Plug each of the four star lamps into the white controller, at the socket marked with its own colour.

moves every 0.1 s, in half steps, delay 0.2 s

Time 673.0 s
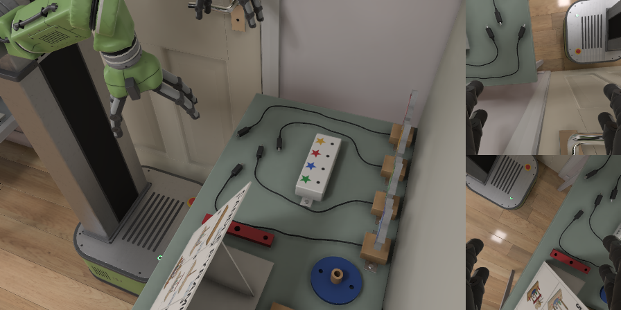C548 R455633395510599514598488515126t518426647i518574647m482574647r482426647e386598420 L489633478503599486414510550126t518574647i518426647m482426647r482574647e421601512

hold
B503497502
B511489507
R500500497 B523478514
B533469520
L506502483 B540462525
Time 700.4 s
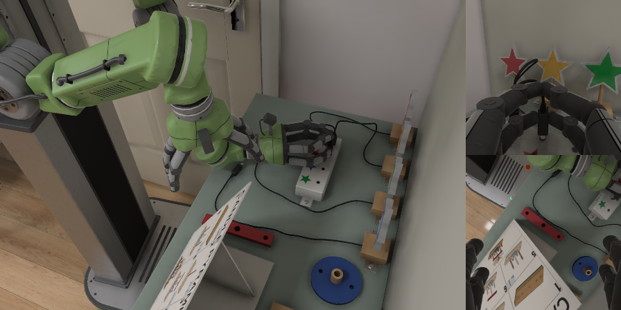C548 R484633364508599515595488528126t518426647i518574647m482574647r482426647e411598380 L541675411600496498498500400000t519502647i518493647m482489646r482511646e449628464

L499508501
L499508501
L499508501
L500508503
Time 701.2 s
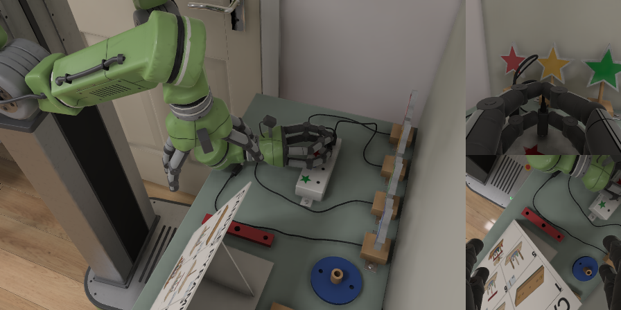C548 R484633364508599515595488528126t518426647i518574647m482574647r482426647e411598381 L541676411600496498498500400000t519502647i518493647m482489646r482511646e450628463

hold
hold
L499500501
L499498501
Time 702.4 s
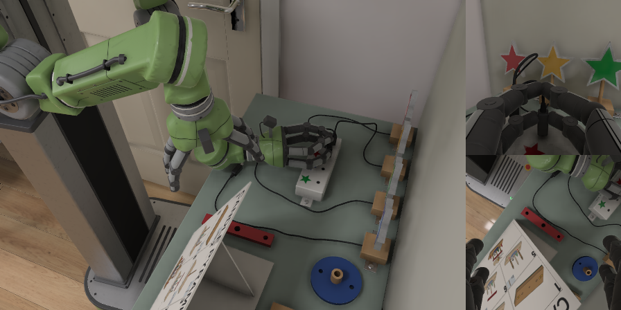C548 R484633364508599515595488528126t518426647i518574647m482574647r482426647e411598380 L541677411600497498498500400000t519502647i518493647m482489646r482511646e450628463

L500510503
L500510503
L500510503
hold
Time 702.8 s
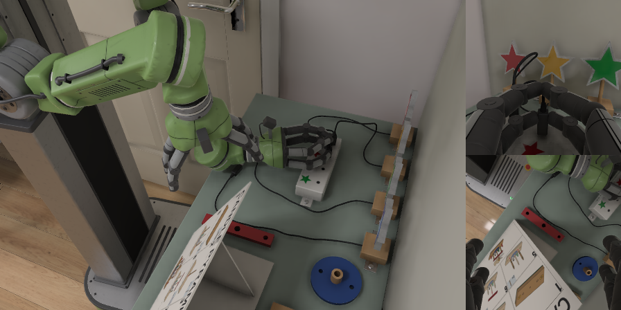C548 R484633364508599515595488528126t518426647i518574647m482574647r482426647e411598381 L541677411600496498498500400000t519502647i518493647m482489646r482511646e451628462

hold
L501500501
L500500503
L500498503
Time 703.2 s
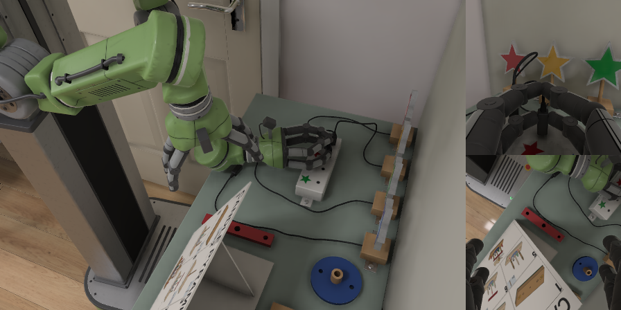C548 R483633364508599515595488528126t518426647i518574647m482574647r482426647e411598381 L541677411600496499499500400000t519502647i518493647m482489646r482511646e451628462

hold
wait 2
Rt500505500i500495500m500495500r500505500 Lt499477485i500534477m500532481r500469481
Rt500511500i500489500m500489500r500511500 Lt500493493i500517489m500517491r500483491
Rt500511500i500489500m500489500r500511500 Lt500511499i500495498m500498499r500502499
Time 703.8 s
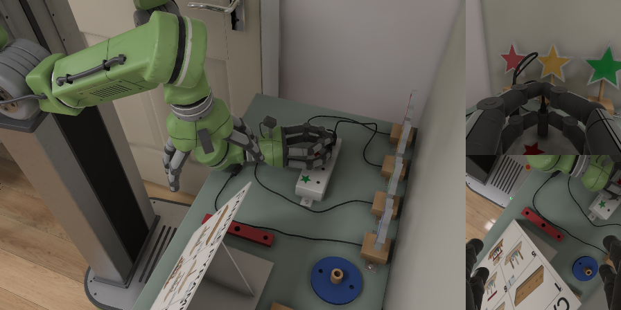C548 R484633364508599515595488528126t518426647i518573647m482573647r482427647e411598380 L541677411600497498498500400000t519502647i518493647m482489646r482511646e450628463

Rt500509499i500489499m500489499r500511499 Lt500517500i500486500m500491501r500509501
Rt500506500i500489500m500489500r500511500 Li500484501m500490501r500509501
Rt500505500i500489500m500489500r500511500 Li500489501m500491501r500508501
Rt500506500i500488500m500488500r500512500 Lm500497501r500503501
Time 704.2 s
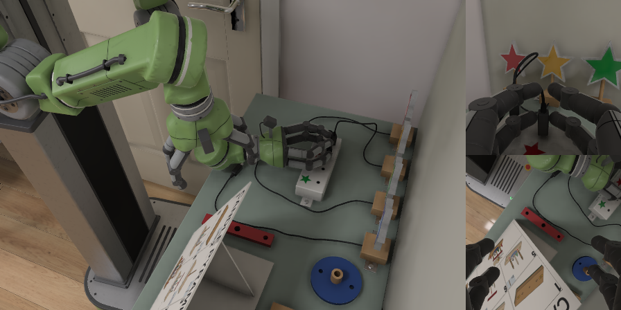C548 R484633364508599515595488528103t518440647i518559647m482559647r482441647e411598380 L541677411600497498498500400013t519515646i518486646m482484646r482517646e450628463

Rt500507500i500489500m500489500r500511500
Rt500508500i500489500m500489500r500511500 Li500498501m500501500r500499500
Rt500508500i500488500m500488500r500512500
Rt500509500i500488500m500488500r500512500
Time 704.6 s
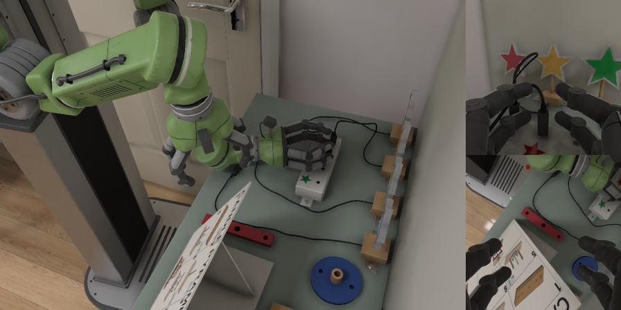C548 R484633364508599515595488528081t518448647i518545647m482545647r482455647e411598380 L541677411600497498498500400024t519520646i518480646m482479647r482521647e450628463

Rt500509500i500488500m500488500r500512500
Rt500509500i500488500m500488500r500512500
Rt500511500i500488500m500488500r500512500
Rt500512500i500494500m500494500r500506500
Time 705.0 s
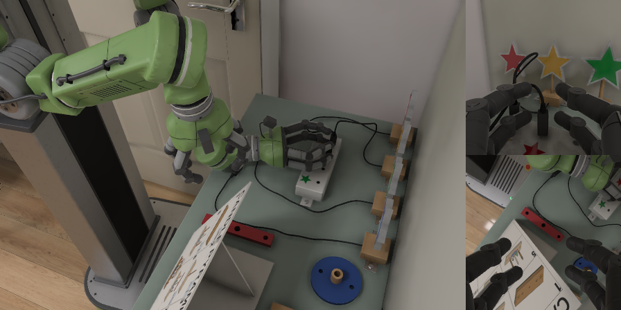C548 R484633364508599515595488528056t518459647i518531647m482531647r482469647e411598380 L541677411600497498498500400024t519520646i518480646m482479647r482521647e450628463

Rt500512500i500495500m500495500r500505500
Rt500509500i500499500m500499500r500501500
Rt500506498i500488496m500488496r500512496
Rt500502500i500499500m500499500r500501500 Li500498501
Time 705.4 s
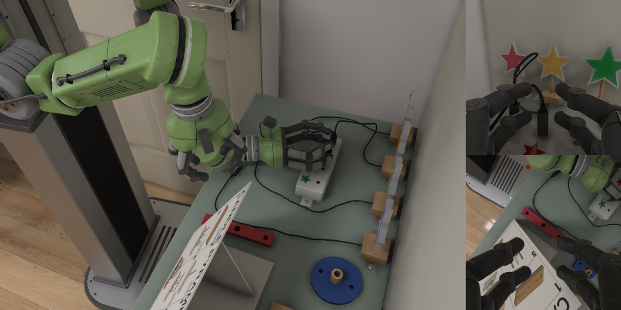C548 R484633364508599515595488528033t518473647i518522647m482522647r482478647e411598380 L541677411600497498498500400024t519520646i518480646m482479647r482521647e450628463

Rt500503499i500496499m500496499r500504499
R497502506500494500500t500510497i500489496m500489496r500511496 L489498503
R497508514499482499500t500500501i500502501m500502501r500498501 L473496507
R497516520497468497500t500499502i500506502m500506502r500494502e497520500 L449494522501500501500i500499500
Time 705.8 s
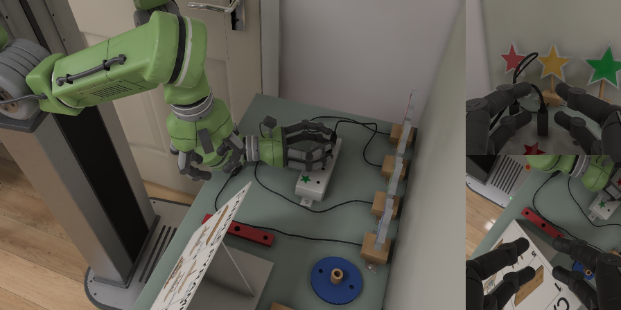C548 R484633364508599515595488528022t518479646i518517646m482517646r482483646e411598380 L541677411600497498498500400025t519520646i518479647m482479647r482521647e450628463

R495520524496456496500 L427494545507500504500i500501500
R492526527496448496500 L418496573513500504500i500501499
R492530532494444497500 L427496598513498504500
R497534534494444497500 L441498612513498504500
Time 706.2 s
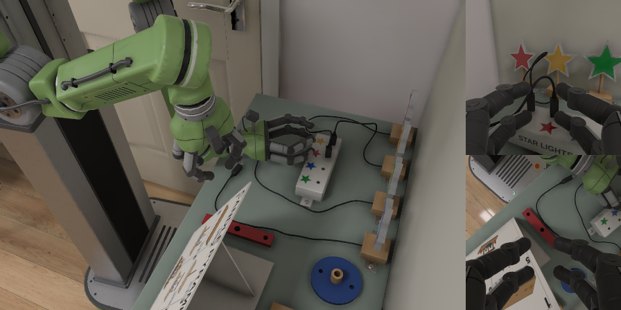C548 R483637368506599515585487552024t518480647i518519647m482519647r482481647e411600380 L529676417600499498498504400026t519520646i518478647m482479647r482521647e445628472

R498538535496444496500 L455500615515498505500
R498542535496444496500 L468502600515498505500
R498544538497444497500 L480502575513498504500
R499546540497446497500 L489500546
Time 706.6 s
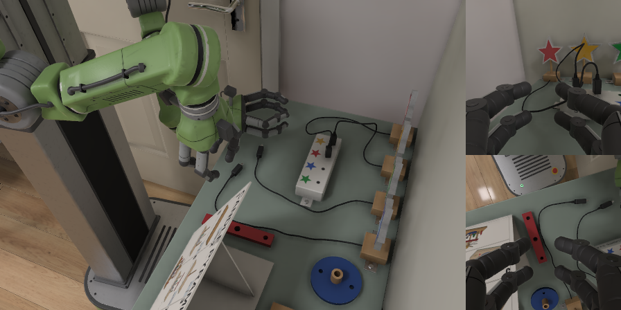C548 R482645375503599513557488582025t518480647i518520647m482520647r482480647e408603380 L518676440600504499499514401025t519520646i518479646m482479647r482521647e438625494

R502548540496446496500 L495500524503500500500
R502550540496444496500 L498500510
R502550540497444494500
R502552540499446496500
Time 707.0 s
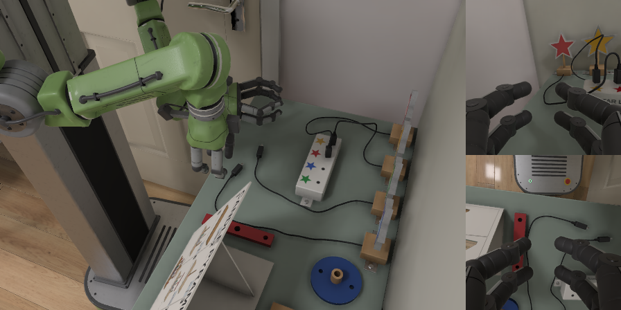C548 R483655384500600510519490598025t518480647i518520647m482520647r482480647e407606379 L516676449600506500499518402025t519520646i518479646m482479647r482521647e434621503

R503550541496446496500
R505550540496444496500
R505548537496444496500
R505546534496446496500
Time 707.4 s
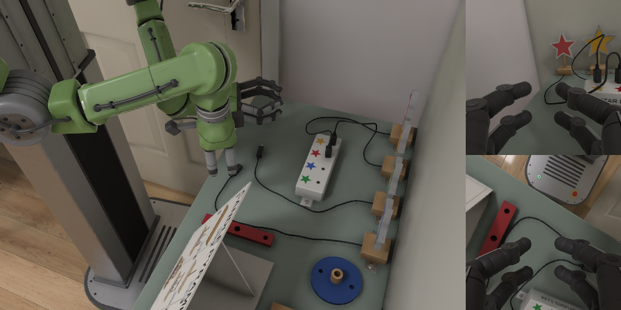C548 R483666392499600507479493598025t518480647i518520647m482520647r482480647e408610377 L516676449600506500499518402025t519520646i518479646m482479647r482521647e434621503

R505544531497446494500
R505542528499444496500
R507538524497444497500
R507536521496452496500
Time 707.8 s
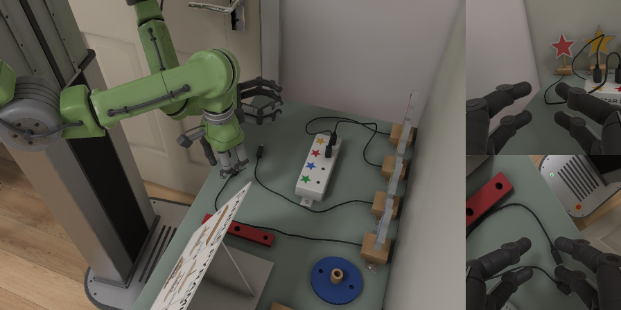C548 R485676399500600504442497581025t518480647i518520647m482520647r482480647e411613376 L516676449600506500499518402025t519520646i518479646m482479647r482521647e434621503

R504536518497464497500
R504528513500476497500
R501518507
hold
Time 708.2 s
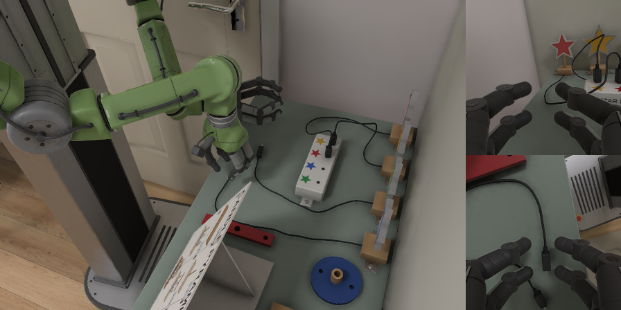C548 R486684403500600501419500559025t518480647i518520647m482520647r482480647e413614377 L516676449600506500499518402025t519520646i518479646m482479647r482521647e434621503

R499502499
hold
hold
hold
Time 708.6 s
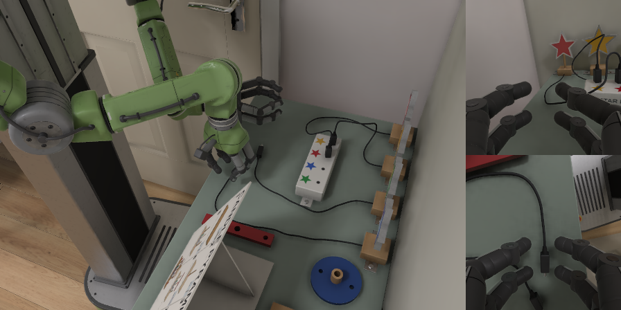C548 R486685404501600502418500557025t518480647i518520647m482520647r482480647e414615377 L516676449600506500499518402025t519520646i518479646m482479647r482521647e434621503

hold
hold
L499500499
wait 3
R497510500
R496522501
R496528501500502500500
R499528501
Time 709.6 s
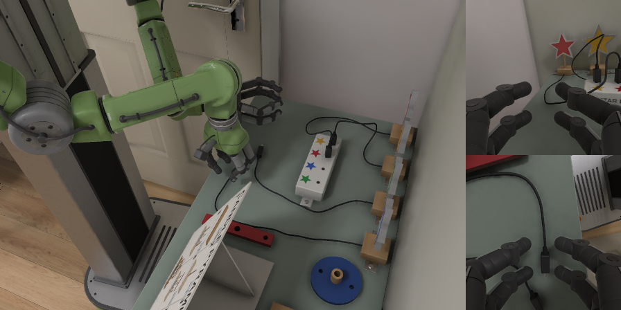C548 R486686404501600502418500557025t518480647i518520647m482520647r482480647e414615377 L516677449600506500499518402025t519520646i518479646m482479647r482521647e434621503

R499522501
R500512500
R500504500
hold
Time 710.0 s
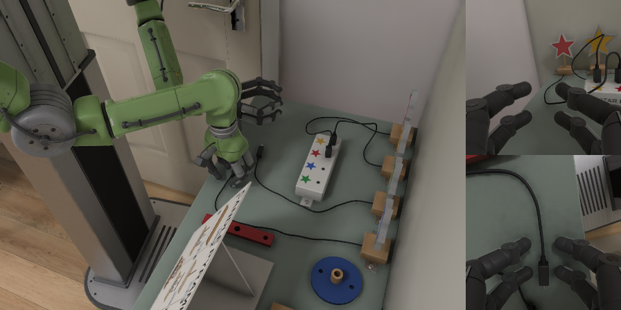C548 R486692404501600501418500558025t518480647i518520647m482520647r482480647e414617377 L516677449600506500499518402025t519520646i518479646m482479647r482521647e434621503

R499500499
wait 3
Rt500506500i500495500m500495500r500505500
hold
Rt500506500i500495500m500495500r500505500
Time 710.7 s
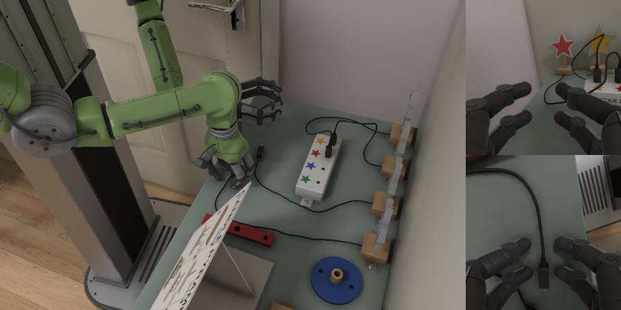C548 R486692404501600502418500558025t518480647i518520647m482520647r482480647e414617377 L516677449600506500499518402025t519520646i518479646m482479647r482521647e434621503

Rt500506500i500495500m500495500r500505500
Rt500506500i500495500m500495500r500505500
Rt500506500i500495500m500495500r500505500
Rt500506500i500495500m500499500r500501500
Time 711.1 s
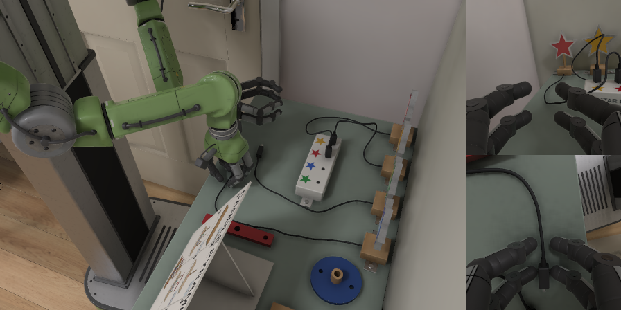C548 R486692404501600502418500558012t518487647i518515647m482515647r482485647e414617377 L516677449600506500499518402025t519520646i518479646m482479647r482521647e434621503

Rt500505499i500495499m500500499r500500499
R500490500t500506499i500495500r500500499
R503474500497498500500t500506499i500494499
R511458500489488494500
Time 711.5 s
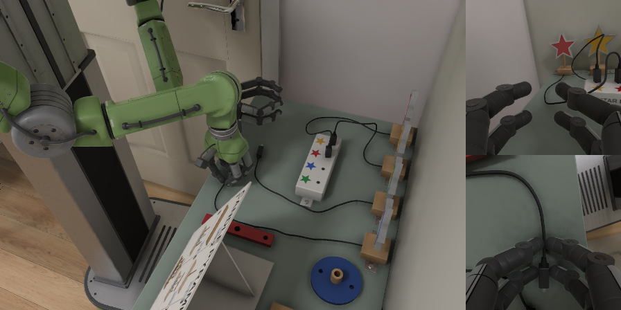C548 R486692404501600502418500558000t518494647i518510647m482514647r482486647e414617377 L516677449600506500499518402025t519520646i518479646m482479647r482521647e434621503

R521450499473476487500t500502499i500495499
R527450499464466482500t500512494i500483492m500485494r500515494
R530458499461462479500t500522487i500469482m500472485r500528485 L500500500
R533464499461462479500t500529481i500461472m500463477r500537477
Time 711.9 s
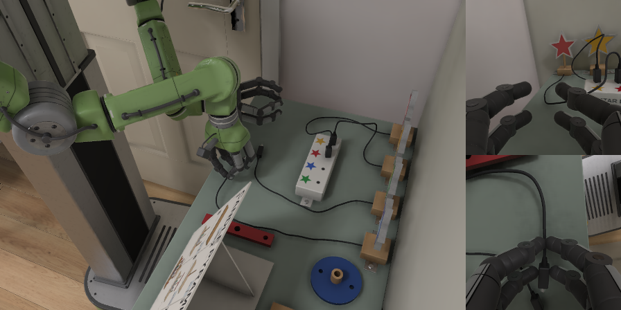C548 R488685404506600493414509550000t518495648i518509648m482514647r482486647e415615377 L516677449600506500499518402025t519520646i518479646m482479647r482521647e434621503

R535468499459462481500t500527482i500462473
R540470501459462481500r500535478
R541474499459462478500
R542476498459462478500
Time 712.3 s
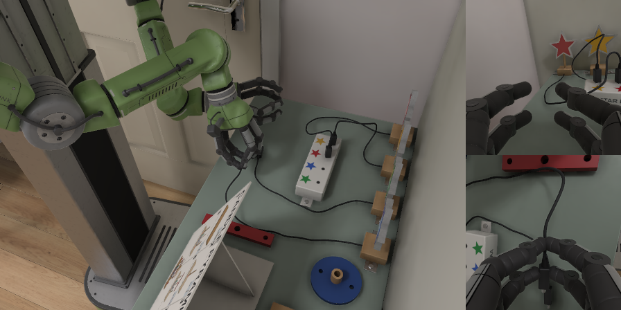C548 R496676403525592469407532519000t518498647i518507647m482512646r482489645e417614378 L516677449600506500499518402025t519520646i518479646m482479647r482521647e434621503

R544478497461462479500
R547480497461462479500e503502503
R547484497461462479500e500504500
R545486498459462478500e497506497
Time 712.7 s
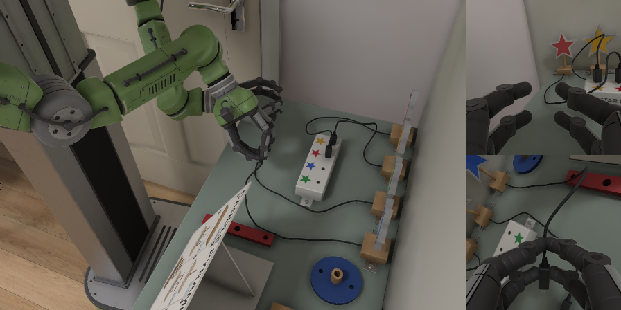C548 R506671402548575455413546482000t518498647i518507647m482512646r482489645e419614380 L516677449600506500499518402025t519520646i518479646m482479647r482521647e434621503

R545490498459462478500
R544492497461462479500
R543496495461460479500
R543498495462460478500
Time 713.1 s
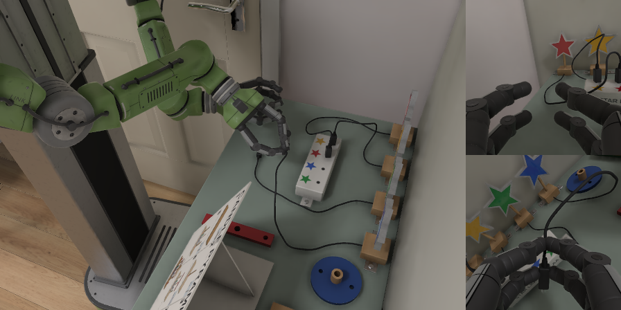C548 R517667402571552452430547446000t518497647i518507647m482512646r482489645e419615380 L516677449600506500499518402025t519520646i518479646m482479647r482521647e434621502

R540500495462462478500
R537502495459462478500
R534506495459460478500
R530508493461460479500
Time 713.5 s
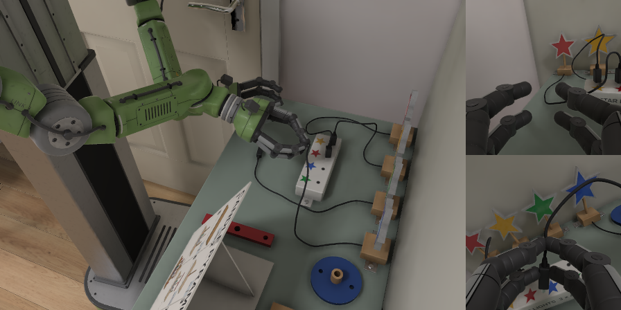C548 R527665402589528463455536418000t518497647i518507647m482512646r482489645e417618378 L516677449600506500499518402025t519520646i518479646m482479647r482521647e434621502

R524510493461462479500
R523514495465466481500
R520520495472472485500
R514520495483482491500
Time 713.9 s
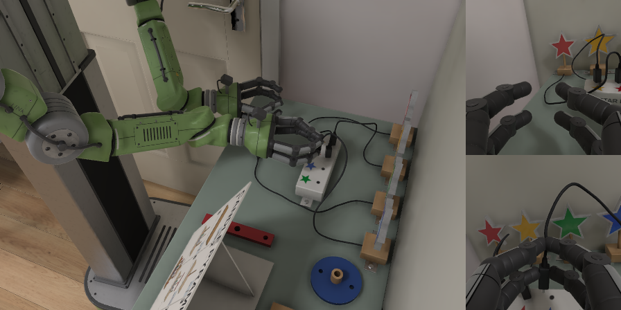C548 R534666402599506485484513402000t518497647i518507647m482512646r482489645e416623377 L516677449600506500499518402025t519520646i518479646m482479647r482521647e434621502

R506516497493492496500
R501508499
hold
hold
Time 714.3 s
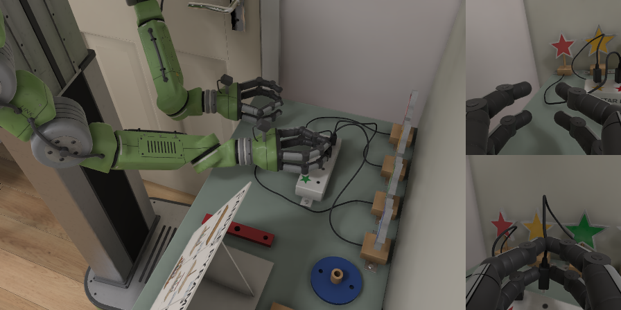C548 R537670402600497499499500400000t518498647i518507647m482512646r482489645e417626378 L516677449600506500499518402025t519520646i518479646m482479647r482521647e434621502

hold
hold
R499500499499500501500
R500508500494500503500
R500516500491500503500
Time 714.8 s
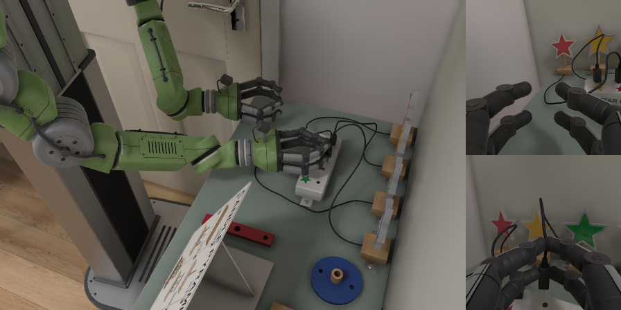C548 R537670402600497499499500400000t518498647i518507647m482512646r482489645e418626378 L516677449600506500499518402025t519520646i518479646m482479647r482521647e434621502

R497522500
R497524500
R500520500
R499518499
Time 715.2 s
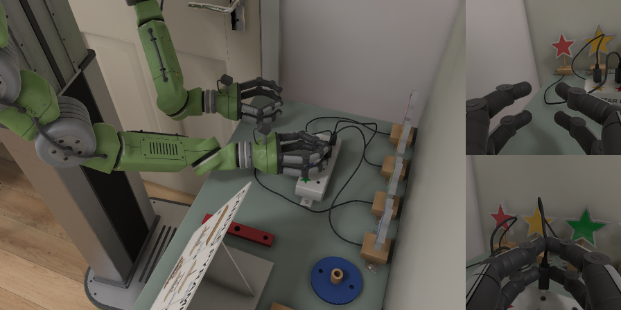C548 R537673402600499499499496400000t518498647i518507647m482512646r482489645e419626379 L516677449600506500499518402025t519520646i518479646m482479647r482521647e434621502

R499518499
R497520497
R499518499
L501500499
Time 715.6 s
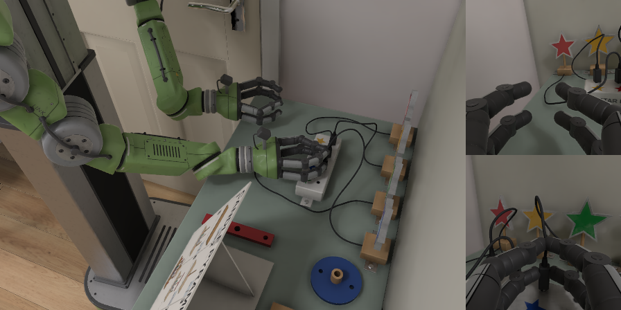C548 R537676402600498499499496400000t518498647i518507647m482512646r482489645e422627380 L516677449600506500499518402025t519520646i518479646m482479647r482521647e434621502

R499514499
R499516499
hold
R499518499
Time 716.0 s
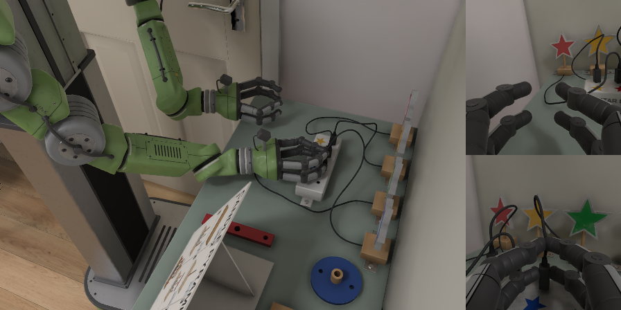C548 R537678402600498499499496400000t518498647i518507647m482512646r482489645e422627380 L515676449600506500499518402025t519520646i518479646m482479647r482521647e434621502

R500520497
hold
hold
hold
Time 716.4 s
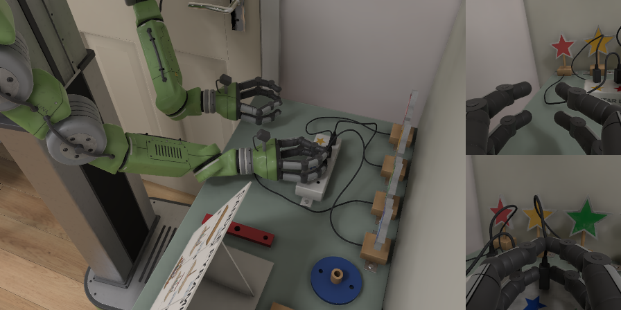C548 R537678402600497499499496400000t518498647i518507647m482512646r482490645e423627381 L515676449600505500499518402025t519520646i518479646m482479647r482521647e434621502

R500522497
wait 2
R501502499500500503500m500464478
R500500497499498504500
R500500497
R499498499
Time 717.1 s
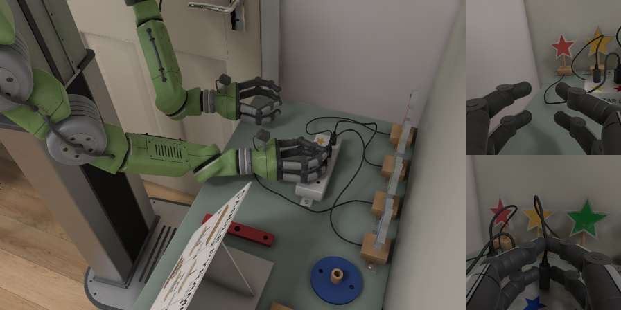C548 R537677402600497499499496400000t518498647i518507647m482512646r482489645e423627380 L515676449600505500499518402025t519520646i518479646m482479647r482521647e434621502

hold
hold
hold
hold
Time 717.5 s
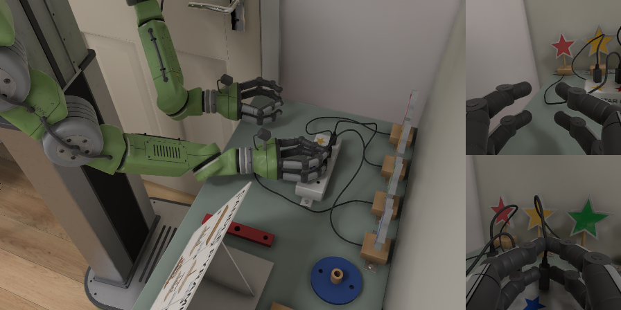C548 R537677402600499500500495400000t518498647i518507647m482512646r482489645e421627380 L516677449600506500499518402025t519520646i518479646m482479647r482521647e434621503

R500498497
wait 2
Rt500526483i500463474m500465479r500534479
Rt500516489i500473483m500474486r500525486
Rt500497497i500495495m500493497r500506497
Rt500484500i500511500m500507501r500492501
